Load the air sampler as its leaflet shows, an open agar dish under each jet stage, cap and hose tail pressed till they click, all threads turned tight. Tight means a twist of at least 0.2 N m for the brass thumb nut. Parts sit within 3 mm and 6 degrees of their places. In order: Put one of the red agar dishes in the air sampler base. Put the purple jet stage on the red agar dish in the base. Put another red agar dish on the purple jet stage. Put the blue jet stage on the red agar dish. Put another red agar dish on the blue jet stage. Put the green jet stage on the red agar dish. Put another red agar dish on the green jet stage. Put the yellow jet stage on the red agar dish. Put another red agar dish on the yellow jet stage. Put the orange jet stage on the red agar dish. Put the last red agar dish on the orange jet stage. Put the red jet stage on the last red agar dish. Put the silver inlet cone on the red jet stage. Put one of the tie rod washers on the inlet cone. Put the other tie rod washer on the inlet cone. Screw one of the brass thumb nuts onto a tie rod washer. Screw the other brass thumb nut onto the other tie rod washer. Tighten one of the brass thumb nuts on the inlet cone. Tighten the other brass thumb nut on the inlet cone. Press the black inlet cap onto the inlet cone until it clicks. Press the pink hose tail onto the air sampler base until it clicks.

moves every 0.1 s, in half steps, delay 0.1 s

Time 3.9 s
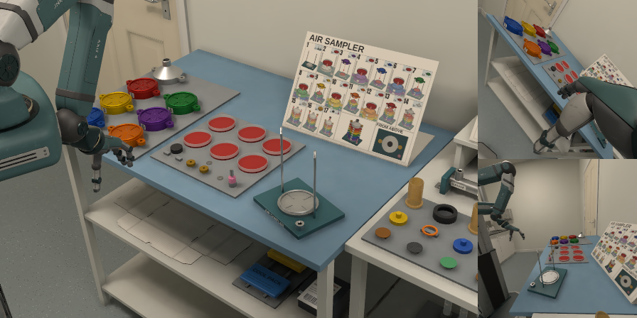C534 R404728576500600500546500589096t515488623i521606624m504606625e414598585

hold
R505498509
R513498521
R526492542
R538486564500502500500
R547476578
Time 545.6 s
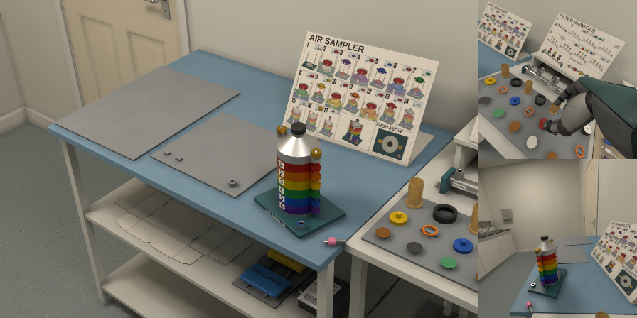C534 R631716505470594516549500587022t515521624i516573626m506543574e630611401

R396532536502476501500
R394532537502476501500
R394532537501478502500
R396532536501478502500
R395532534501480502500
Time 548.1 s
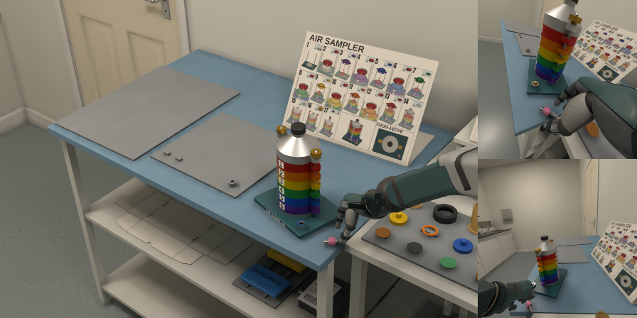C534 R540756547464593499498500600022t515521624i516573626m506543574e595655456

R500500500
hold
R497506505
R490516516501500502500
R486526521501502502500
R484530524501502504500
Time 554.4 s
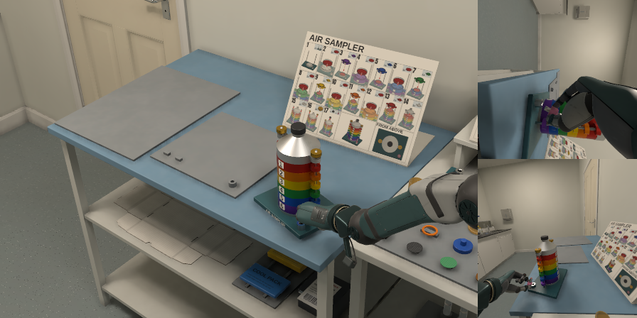C534 R525753558508559580405480524005t515533624i516562624m507544563e585666456

R490500503527486477500
R485502507527486477500
R481506512527488479500
R476514518519492486500
R477518520508496493500
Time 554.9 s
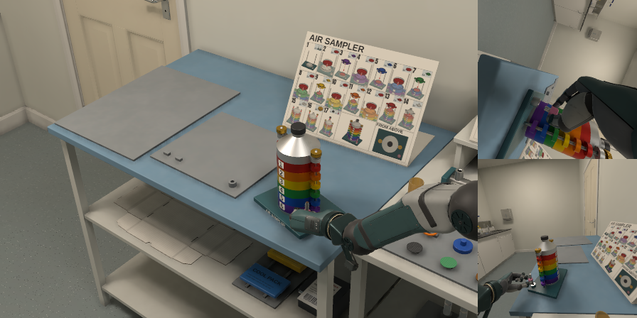C534 R520754561507539592401494510005t515533624i516562624m507544563e583673457

R483512513503498497500
hold
hold
Rt503517494
hold
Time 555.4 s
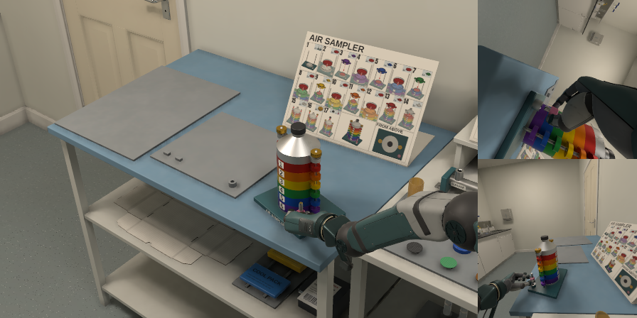C534 R518756563507537592401496509005t516533624i516562624m507544563e582677458

R499504498504498499500
R501508498508498498500
R501510498508498498500
R499508498506498498500
R499506498
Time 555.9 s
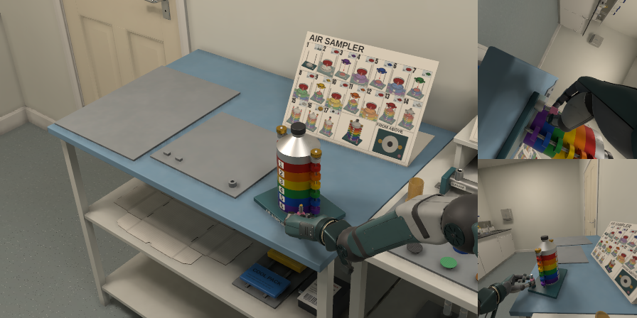C534 R518757563506533594400497508005t516533624i516562624m507544563e581679458

R500504500
R500504500
R500504500
hold
hold
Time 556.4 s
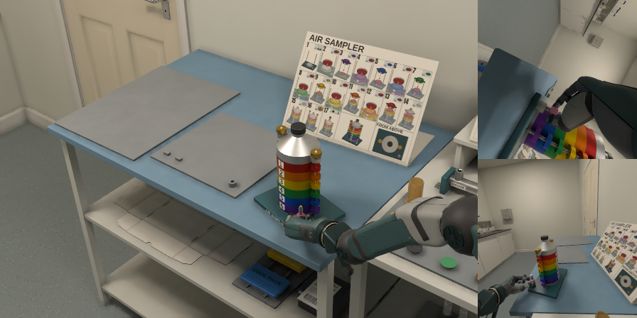C534 R518758563506532594400497508005t516533624i516562624m507544563e581680458

R502502501
R502500501
R502500501500500500500
R500500500
R500504500
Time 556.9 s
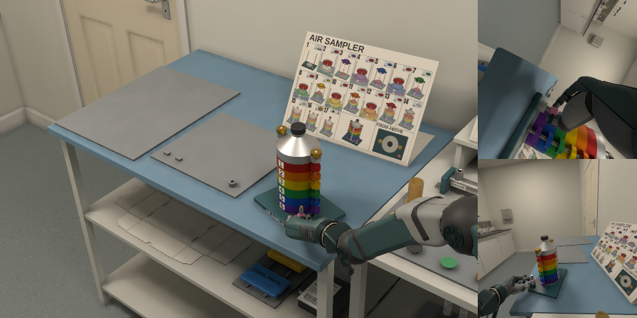C534 R518758563506533594400497508005t516533624i516562624m507544563e581680458

R500504500
hold
R500500500
hold
hold
R500502500t503521492i503481492
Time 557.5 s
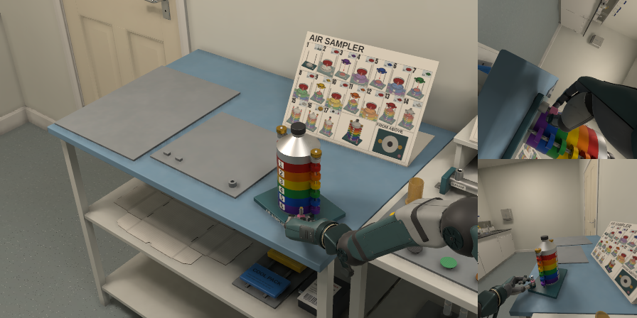C534 R518759563506533594400497508005t516533624i516562624m507544563e581680458

R500506500t503524491i503478491
R500510500t503525490i504476490
R500508500
R500508500
R500510500
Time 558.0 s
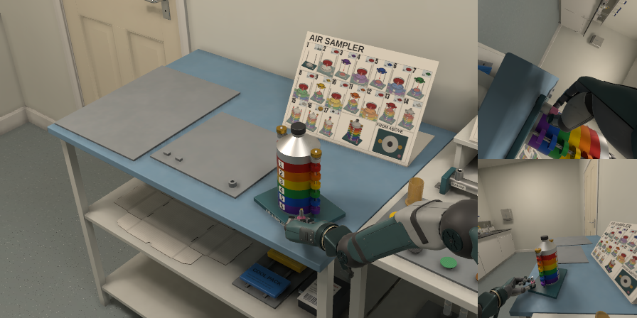C534 R518760563506532594400497508005t515533624i515561624m507544563e581682459

R500512500
R500514500
hold
hold
R501516502t506528488i505473488
R501520502t507531486i506471486
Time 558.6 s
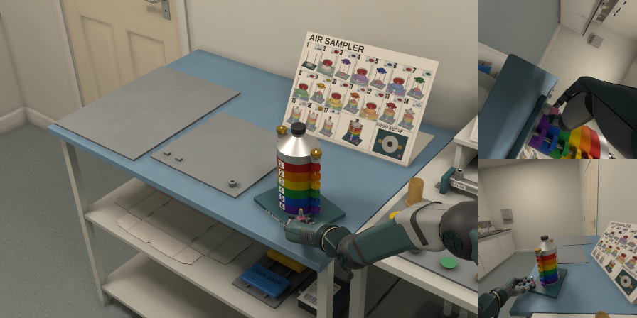C534 R518761563506532595400496508005t514533623i516561624m507544563e581683459

R500524500t507532485i506470485
R500528500
R501528502t506531485
R501528502
R501520502
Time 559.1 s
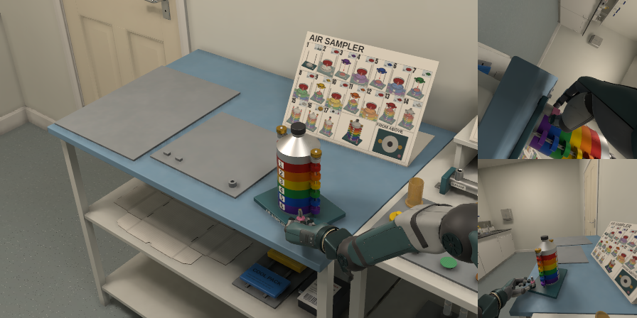C534 R518762563506531595400496508004t510534623i516561624m507544563e581684459

R501510502
R501500502
R501494502
R501494502
hold
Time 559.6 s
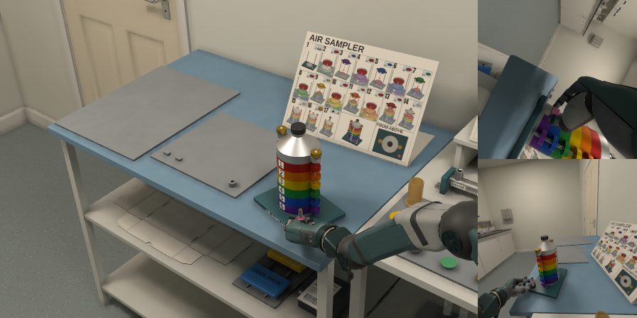C534 R518761563506532594400497508004t512534623i516561624m507544563e581682459

hold
Rt502516494i502484494
Rt499500500i500499500
Rt500498500i500502500
Rt500497500i500504500
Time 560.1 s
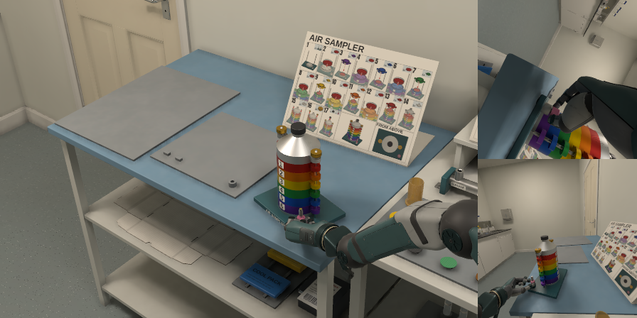C534 R518761563506533594400497508007t512532623i515562625m507544563e581682459

Rt501492500i500507500m500500502
Rt502491501i500509501m500500506
Rt503494501i500505501m500498507
Rt502498501i500501501m500499507
R500496500496500501500t501505500i500497500m499500506
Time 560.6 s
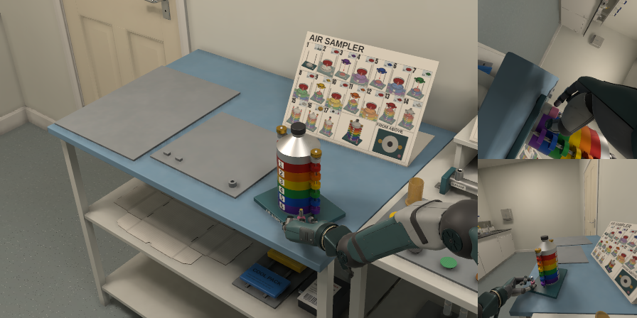C534 R518760563506532594400497508019t514523624i515571625m507543569e581682459

R500488500491502505500t501517497i501486497m500501502
R500484500482506510500t501508499i501493499m500500502
R500486500475508514500t500497501i499501501m500500501
R501490502471510515500t500492501i499506501
R499490504469512516500
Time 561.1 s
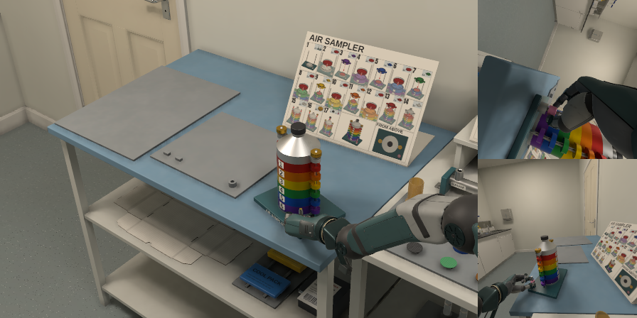C534 R518758563508546588401491513011t515529624i516566625m506543574e582677458

R501492502469512516500t500497500i500502500
R501492502472514517500
R501492502471514515500t500501500i500499500
R499490504471516515500
R499492504471516515500
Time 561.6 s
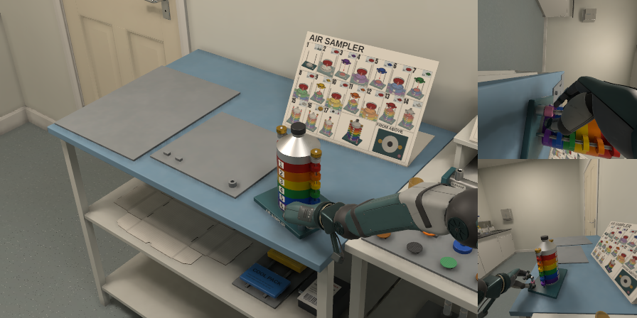C534 R518757564509569572406483529016t515525624i515569625m506543574e583675458

R499492502473516515500
R499492502473518515500
R501492502472518513500
R501494504472518513500
R499494504472520513500
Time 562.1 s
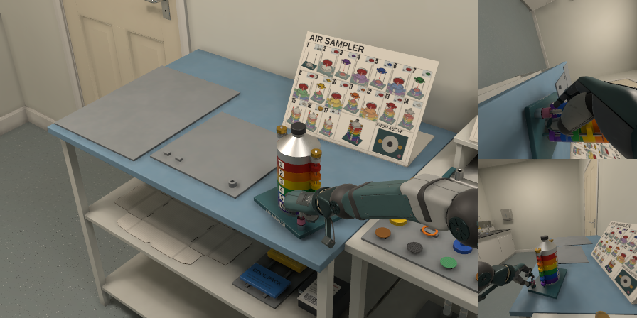C534 R518756564509586551414481548015t515525624i515568625m506543574e584677459

R499494504472520513500
R501494504474522512500
R503494503476522511500
R501494504478520511500
R501496502483514507500
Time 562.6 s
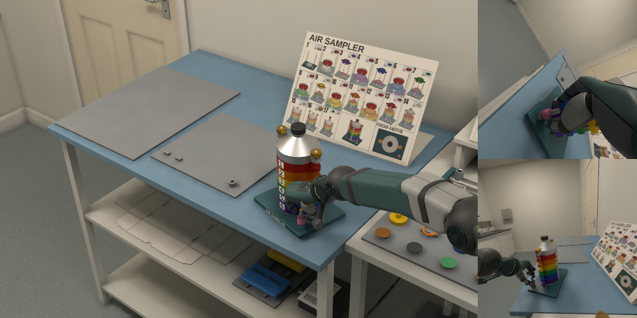C534 R518755564506596527427485567015t515525624i515568625m506543574e584684461

hold
hold
hold
R498500501t500502500i500498500
Rt501508498i501492498m500500498
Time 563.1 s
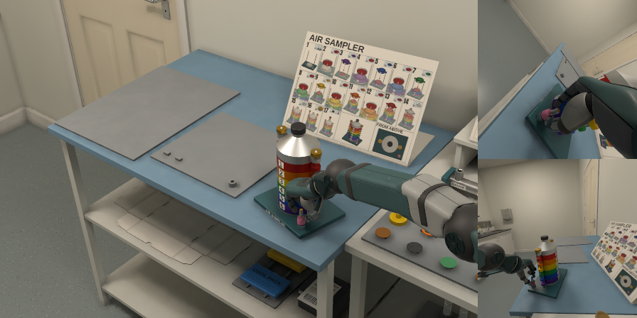C534 R518755564505597522431487571015t515526624i515568625m506543574e584687461

R498502501t500505500i500495500m500500501
Rm500500501
R500500500t499501501i499499501
Rt499503500i500496500
Rt500504500i501495500
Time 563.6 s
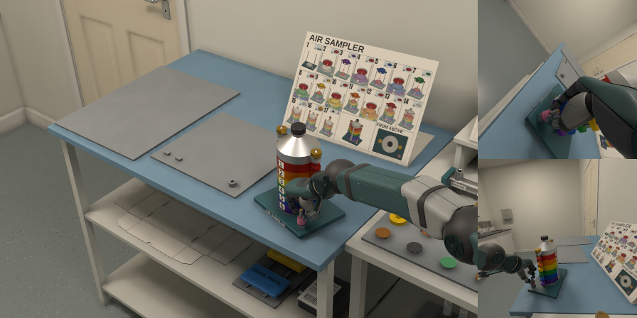C534 R518755564505597522431487571006t515532624i515562625m506543574e584688461

Rt500504500i501495500
Rt500504500i500495500
Rt500504500i500495500
Rt500501499i500498499
Rt501509497i502491496m500500498
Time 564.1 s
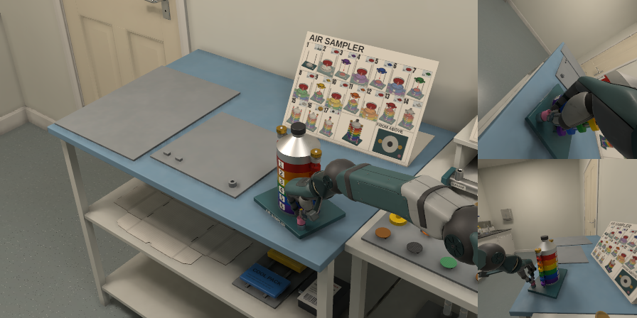C534 R518755564505597522431487571000t515535625i516557626m506543574e584688461

Rt502517494i503484493m500500497
Rt502521492i503481492m500500497
Rm500500497
Rm500500497
Rt503516494i503485494m500500497
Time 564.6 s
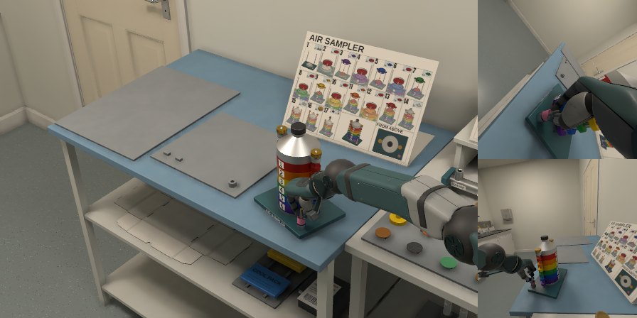C534 R518755564505597522431487571000t514537624i516555625m506544570e584688461

Rt502510497i502491497m500500497
Rt502507498i501493498m500500497
Rt502509497i501491497m500500497
R500506500i501490496m500500497
R500514500t501511497i501488496m500500497
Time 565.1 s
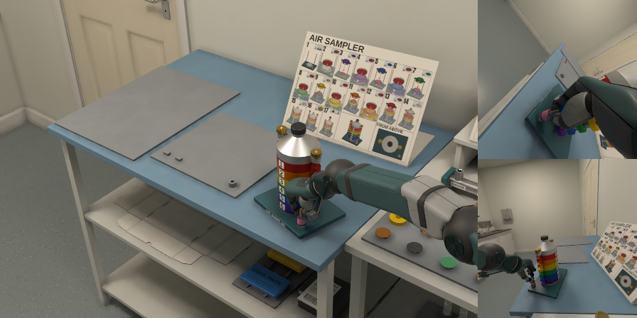C534 R518755564505597522431487571000t515536624i517556625m506544566e584688461

R502518499t501513496
R502524499t502515495i502486495m500501498
R502530501t503518494i503483493
R501534502t503519493i504480491
R501532502t503522491i504478489
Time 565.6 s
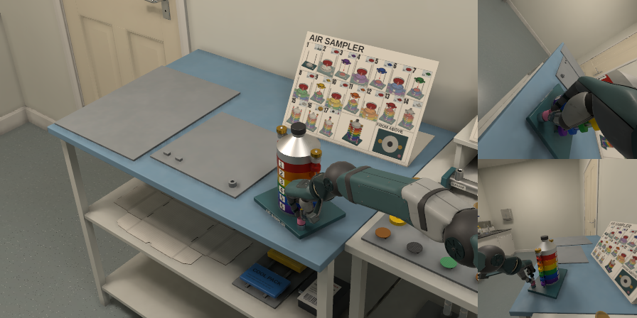C534 R518756564505597523431486571000t514537624i516555625m507545563e584689461

R501524502t504524490i505476488
R501512504
R501498504
R501496502
hold
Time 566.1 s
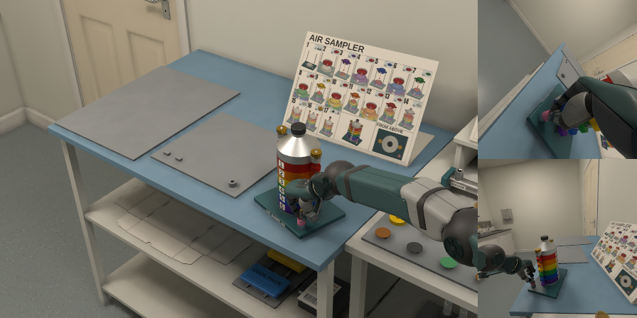C534 R518756564505597522431488571000t514537624i516554625m507545563e584688461

R502498501
hold
Rt502519493i503482492
Rt501507498i501494498
Rt500499500i498501500
Rt499496500i494506500
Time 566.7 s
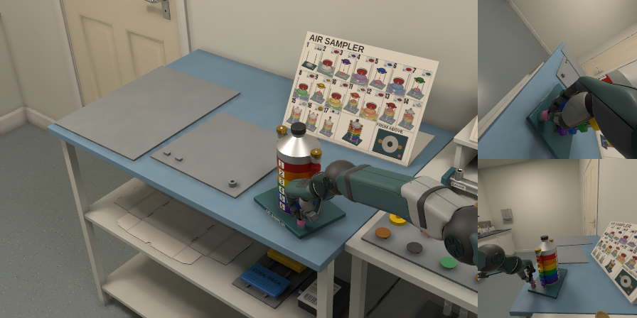C534 R518756564505597522431488571000t514536624i519554625m507545563e584688461

Rt500495500i497506500
Rt500491500i498511500m500499505
Ri499511500m500499504
Rt501496500i499507500m500499508
Ri500502500
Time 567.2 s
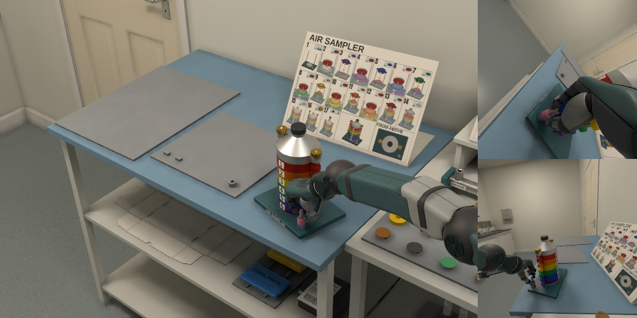C534 R518756564505597522431487571014t514527624i515567625m507544568e584688461

Rm500501504
R500496500m500500502
R501478498m500500502
R503456495t500493500i500507500
R505438488501502502500t500487500i500512500m500500502
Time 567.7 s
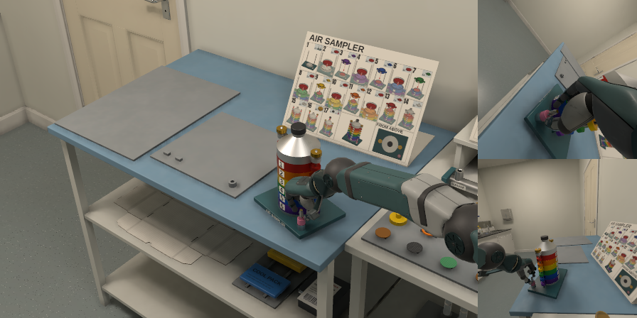C534 R518751564505597522431487571015t515526624i515568625m507543573e584684461

R508432479499502502500
R519432452495504504500
R529438424492508507500
R536442405492508507500
R537446403490508507500
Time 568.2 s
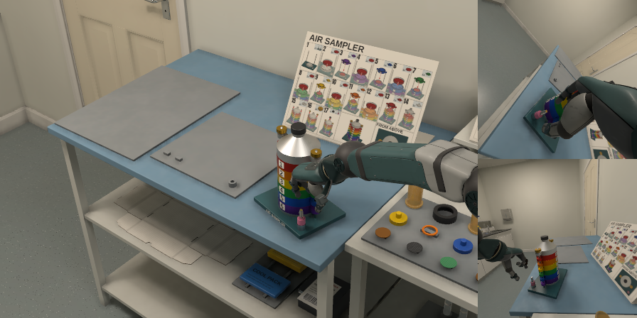C534 R524735549501598519435487575032t515514624i515579625m507543574e589653451

R536448405490508507500
R536448405490508507500
R533450408489508505500
R522466437493506504500
R509486474
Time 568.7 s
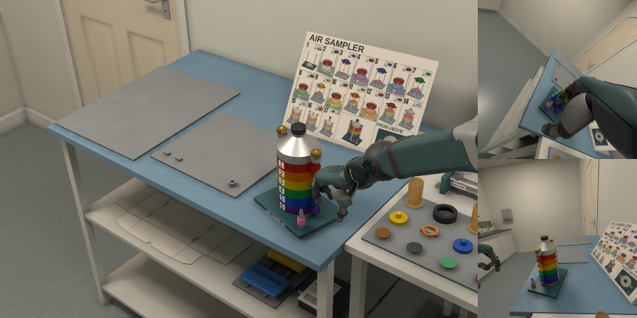C534 R532723527496599512441488580032t515514624i515579625m507543574e597631436

R499498498498500499500
hold
hold
R501500498
hold
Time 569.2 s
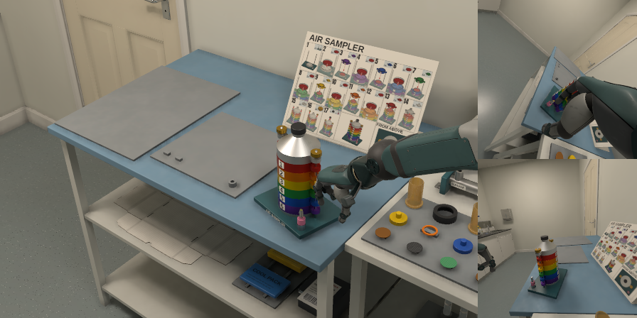C534 R532722526496599511441489580032t515514624i515579625m507543574e597631435

hold
hold
hold
hold
hold
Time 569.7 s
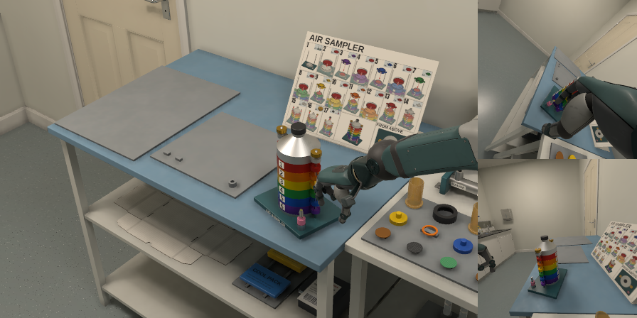C534 R532722526496599511441489580032t515514624i515579625m507543574e597631435

hold
hold
hold
hold
hold
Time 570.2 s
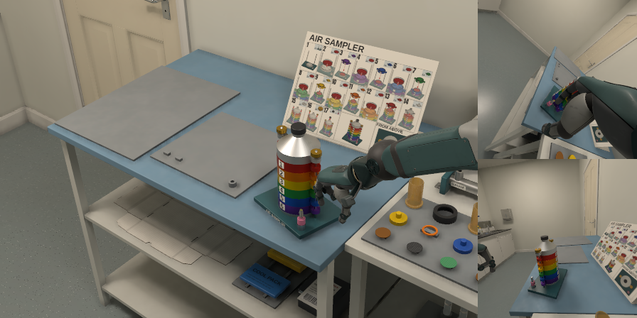C534 R532722526496599511441489580032t515514624i515579625m507543574e597631435

done
